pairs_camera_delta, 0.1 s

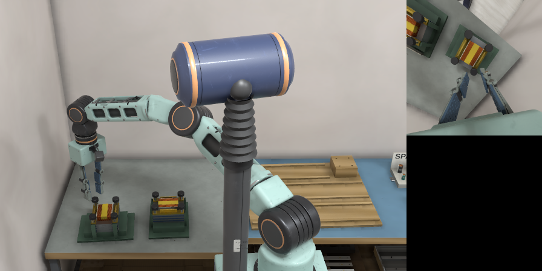R -338 168 1751, 1 86 51, -64 40 -66, 34. Base. Camera 1170, -1 -85 -52

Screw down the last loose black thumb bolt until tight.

position x=+0 y=+1 z=+0 rotation rx=-0.1 ry=-2.3 rz=-1.4 | base forward=+0 left=+0 turn_left=+0.0
